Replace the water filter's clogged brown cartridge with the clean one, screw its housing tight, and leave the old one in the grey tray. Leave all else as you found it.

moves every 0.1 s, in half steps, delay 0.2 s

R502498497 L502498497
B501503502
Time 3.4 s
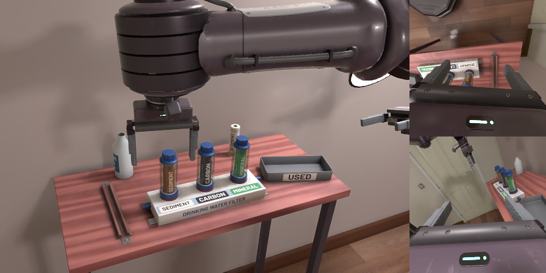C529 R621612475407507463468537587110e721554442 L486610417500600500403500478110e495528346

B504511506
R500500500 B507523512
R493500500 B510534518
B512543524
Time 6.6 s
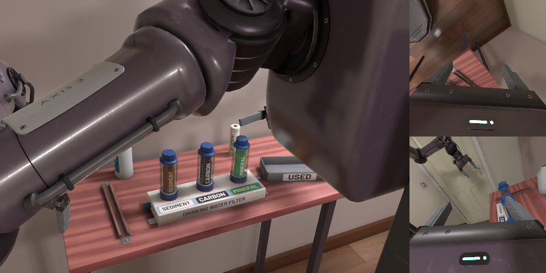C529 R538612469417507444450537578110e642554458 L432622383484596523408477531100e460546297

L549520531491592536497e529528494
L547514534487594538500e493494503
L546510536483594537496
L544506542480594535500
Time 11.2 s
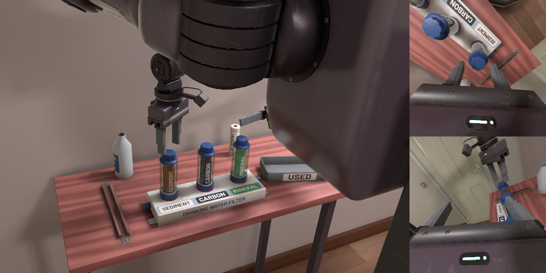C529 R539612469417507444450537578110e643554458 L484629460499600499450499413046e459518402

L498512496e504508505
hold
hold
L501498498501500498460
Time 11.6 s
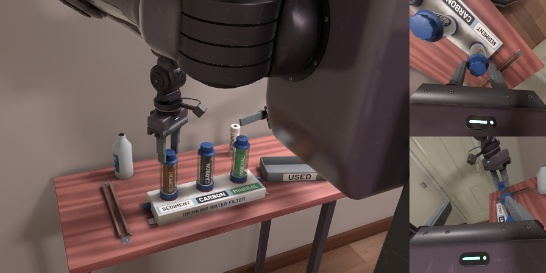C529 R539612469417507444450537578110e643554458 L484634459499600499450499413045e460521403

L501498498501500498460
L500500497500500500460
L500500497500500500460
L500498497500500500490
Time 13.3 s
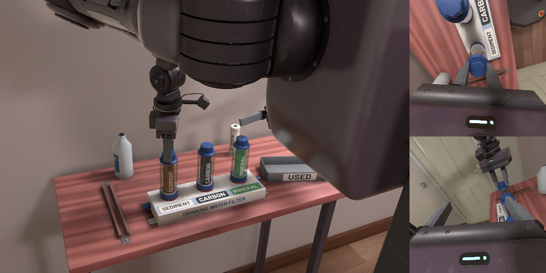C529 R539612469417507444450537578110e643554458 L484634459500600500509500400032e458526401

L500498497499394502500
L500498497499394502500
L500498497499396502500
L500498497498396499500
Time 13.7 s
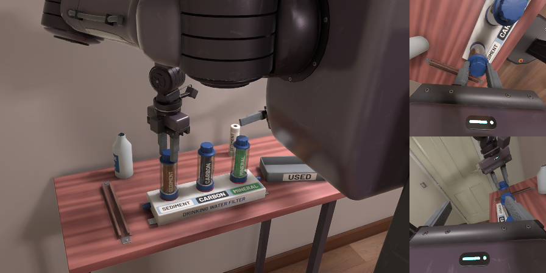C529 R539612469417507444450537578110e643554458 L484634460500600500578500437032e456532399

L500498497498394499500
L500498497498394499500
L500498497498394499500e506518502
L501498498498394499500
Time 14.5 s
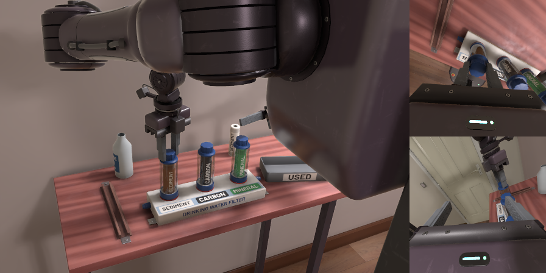C529 R539612469417507444450537578110e643554458 L484634460500600501560500580032e455542395

L500498497498394499500e505500506
L501498498498394499500e505496506
L501498498500394497500e505500506
L501498498501396498500e504498505
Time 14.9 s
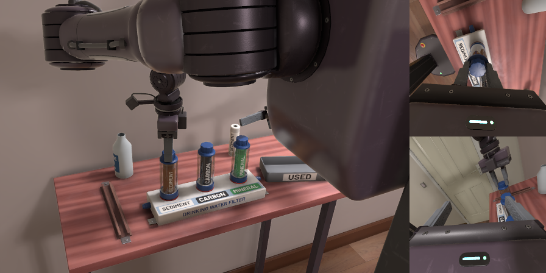C529 R539612469417507444450537578110e643554458 L484633459499600500485499599032e455541395

L501498498501396498500
L500498497501394498500e504500505
L500498497501394498500
L500498497501394498500e502496504
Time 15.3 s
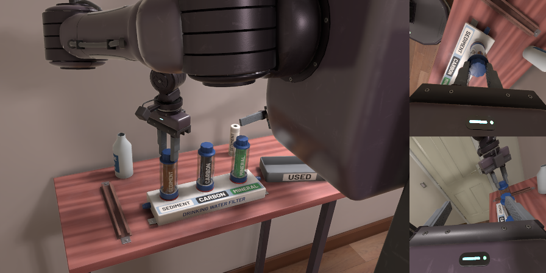C529 R539612469417507444450537578110e643554458 L484633459499600500419499558032e455541396

L500498497500394500500
L501498498500394500500
L500498497500396500500e506518499
L500498497500414500500
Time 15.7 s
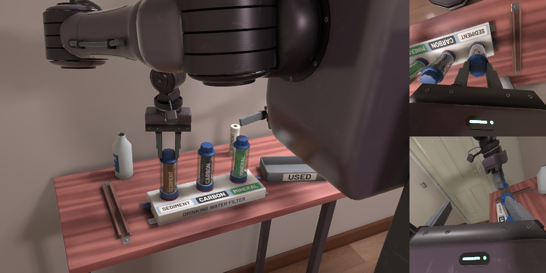C529 R539612469417507444450537578110e643554458 L484633459499600500402499482032e456541396

L500498497500438500512
L500498497500466500500
hold
hold
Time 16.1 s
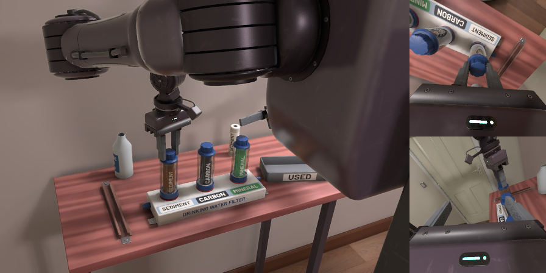C529 R539612469417507444450537578110e643554458 L484633459500600500432499427032e456544395

hold
hold
L500498497500506500500
L500498497500532500500
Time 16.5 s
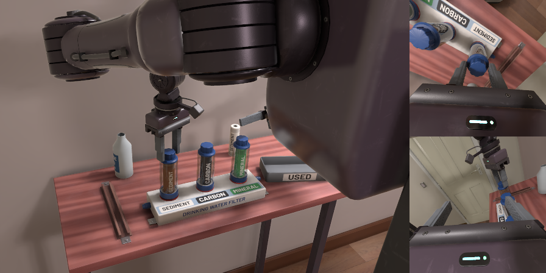C529 R539612469417507444450537578110e643554458 L484633460500600499435499424044e456545395

L502500497500562500500
L502500497501586498500e501470513
L500498497501600498500e499456514
L497496498502604501500
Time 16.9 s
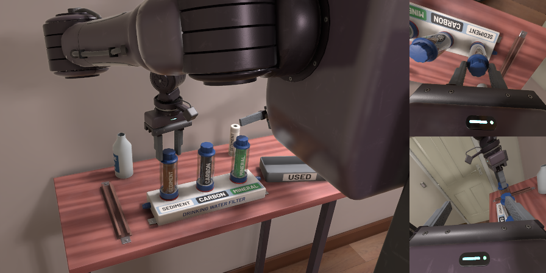C529 R539612469417507444450537578110e643554458 L484633460500600499414500448044e456544395

L500498497500606500500
L501498496500606500500e506478512
L500498497500606500500
L500498497500606500500
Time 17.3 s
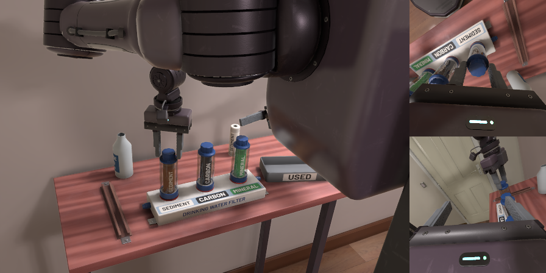C529 R539612469417507444450537578110e643554458 L484633460500600500403500525044e456536397

L500498497501604498500e508476516
L501498496501606498500
L501498496502606501500
L500500497502604501500
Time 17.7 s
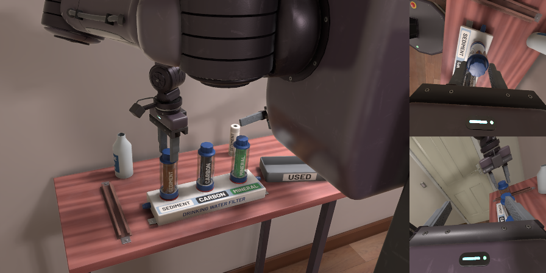C529 R539613469417507444450537578110e643554458 L484633460500600500450500587044e456531399

L500498497500606500500
L500498497500606500500
L500498497500606500500
L500498497500606500500
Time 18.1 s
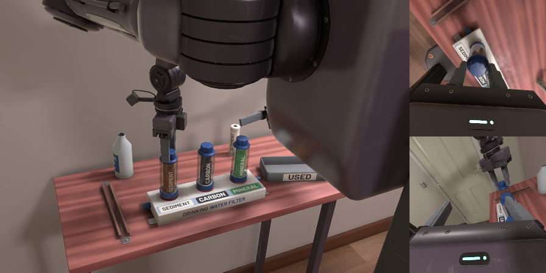C529 R539612469417507444450537578110e643554458 L484633460500600500528500596044e457526401

L500498497501606498500
L500498497501604498500
L500498497500604500500e507494507
L501500496500606500500e500508503
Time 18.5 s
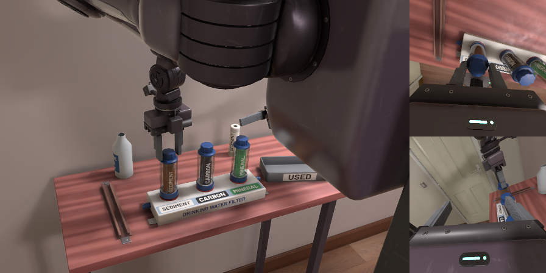C529 R539612469417507444450537578110e643554458 L484633460501600500588500547044e460520403

L500500497500606500500e502506504
L498500496500606500500e504502505
L500498497500606500500e502504504
L500498497500604500500e505510504
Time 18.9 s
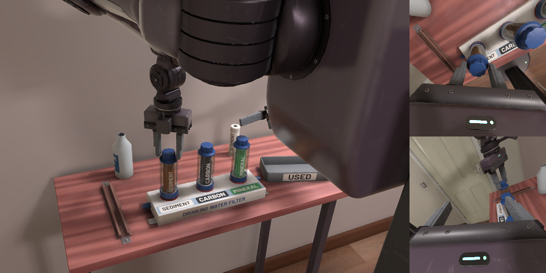C529 R539612469417507444450537578110e643553458 L484633460500600499595500470044e460520403

L500498497501604498500
L500498497501606498500e505502504
L500498497500606500500
L501500496500606500500
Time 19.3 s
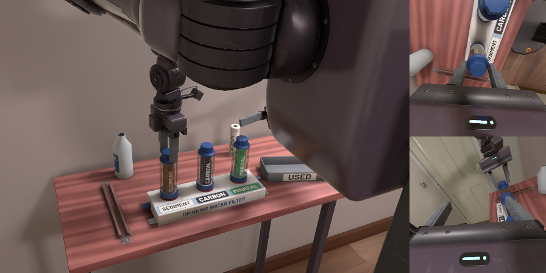C529 R539612469417507444450537578110e643554458 L484633460500600500545500411044e460519403

L501498498500602500500
L500498497500584500500
L500498497501562498500
L498498496500534500500
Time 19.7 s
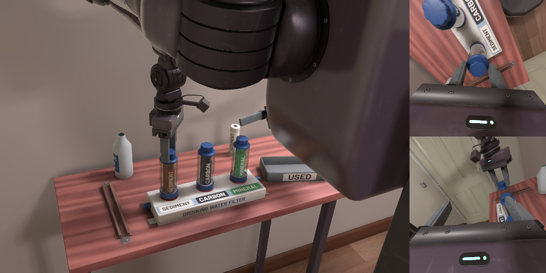C529 R539612469417507444450537578110e643554458 L484633460499600499470499405044e463516405

L498498496500512500500
hold
L500500497500498500460
L500500497500498500460
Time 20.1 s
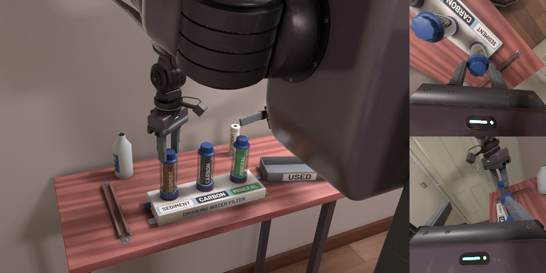C529 R539612469417507444450537578110e643554458 L484633460500600500449499414044e464513406

L500498497500500500460
L500498497
hold
L500500497500500500466
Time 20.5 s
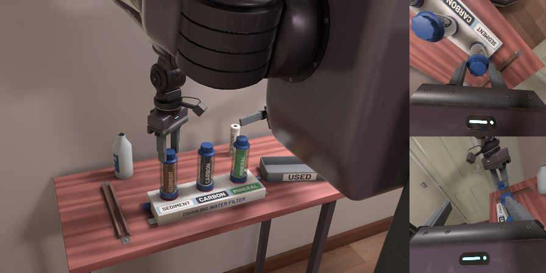C529 R539612469417507444450537578110e643554458 L484633460500600499450499413042e464513406

hold
hold
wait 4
L500500497500468500500
L500500497500434500500
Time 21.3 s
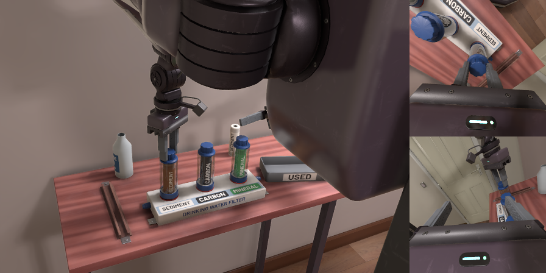C529 R539612469417507444450537578110e643554458 L484633460500600499450499413033e465513406

L500500497500412500500
L500498497502400501500
L500498497502394501500
L500498497500392500500
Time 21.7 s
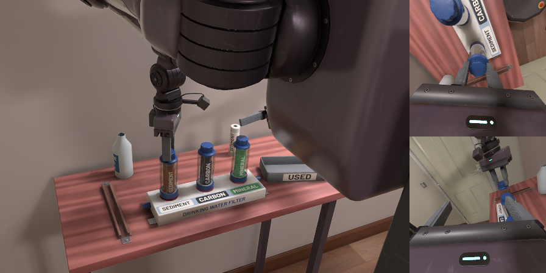C529 R539612469417507444450537578110e643554458 L484633459500600499498499400033e462517405

L500498497500394500500
L501498498500394500500
L501498498500394500500
L501498498499394502500
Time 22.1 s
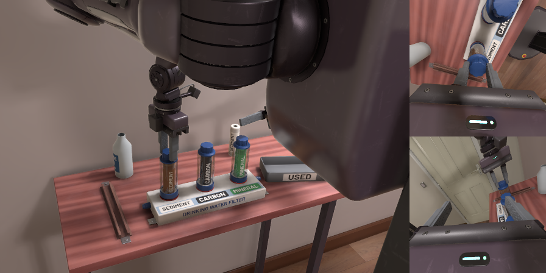C529 R539612469417507444450537578110e643554458 L484633459501600500571499430033e458523402

L501498498499394502500
L500498497499394502500
L500498497499394502500
L500498497499396502500e504522501
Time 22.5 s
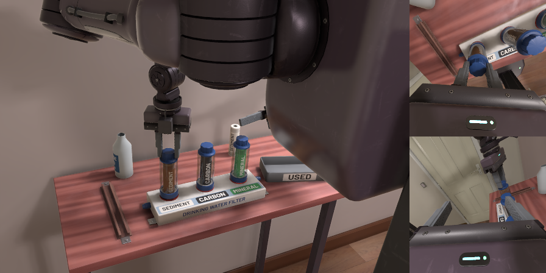C529 R539612469417507444450537578110e643554458 L484633459501600500600499502033e456530399

L500498497497396500500
L500498497498394499500
L500498497498392499500
L500498497498394499500
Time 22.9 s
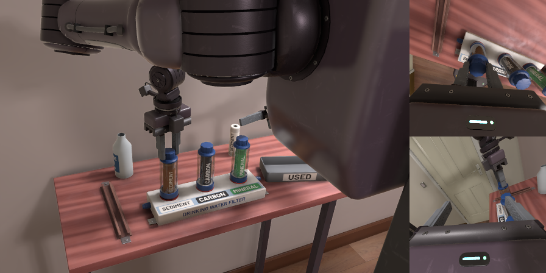C529 R539612469417507444450537578110e643554458 L484633459500600501568499573033e455535397

L500498497498394499500e504514501
L500498497498394499500e507504507
L500498497498394499500e507504507
L500498497498394499500e505500506
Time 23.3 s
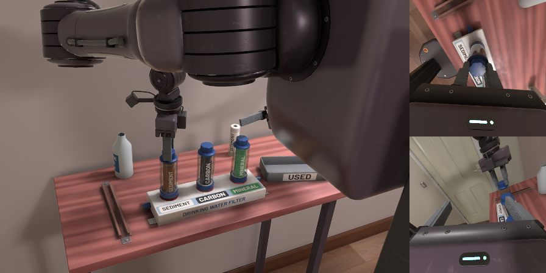C529 R539612469417507444450537578110e643554458 L484633460500600501495499600033e455540395

L500498497498396499500e505500506
L500498497498394499500e505498506
L500498497500394497500e504496505
L500498497501394498500e504498505
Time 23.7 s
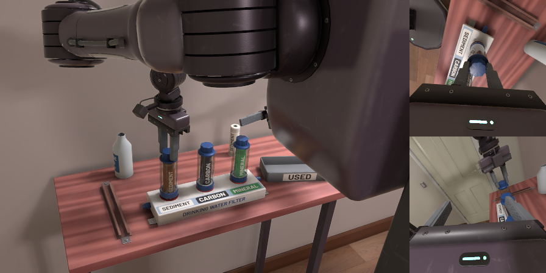C529 R539612469417507444450537578110e643554458 L484633460499600501425499566033e455540396

L500498497501394498500e505504506
L500498497501394498500e504500505
L500498497501394498500e504500505
L500498497501398498500
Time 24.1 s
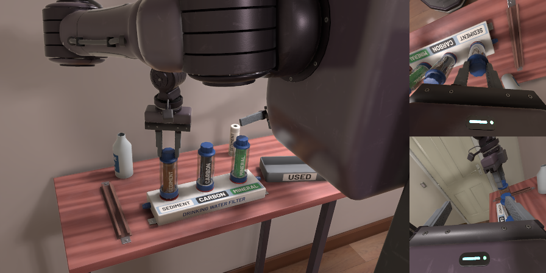C529 R539612469417507444450537578110e643554458 L484632460499600500400499492033e455539396

L500498497501416498500
L500498497501438498512
L500498497501466498500
hold
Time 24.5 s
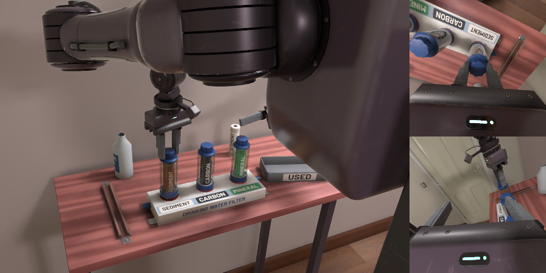C529 R539612469417507444450537578110e643554458 L484632459499600499428499431033e455541396

hold
hold
L502498497500500500500
L502500497500504500500
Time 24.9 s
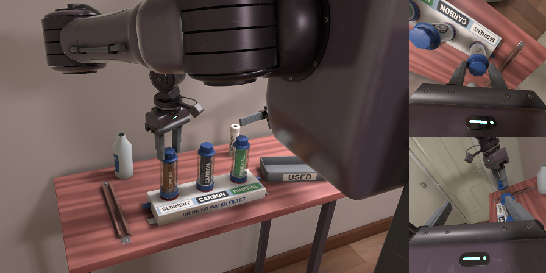C529 R539612469417507444450537578110e643554458 L484632460500600500435500424045e455542395

L500500497500532500500
L500498497500564500500e503482510
L500498497501586498500
L500498497500598500500
